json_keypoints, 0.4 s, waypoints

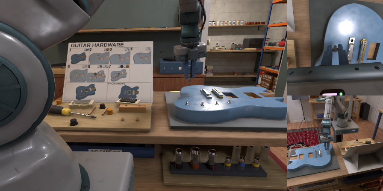R 592 -288 994, 20 -8 -98, 16 -98 11, 14. Camera -96 -152 1134, 95 7 -31, 7 -100 -2
{"arm": {"points": [568.6, -278.3, 1111.3, 589.6, -271.7, 992.2, 595.0, -304.7, 996.0]}}

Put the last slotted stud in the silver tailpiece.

{"arm": {"points": [607.7, -342.2, 1102.5, 605.8, -328.1, 982.3, 612.2, -357.9, 982.6]}}
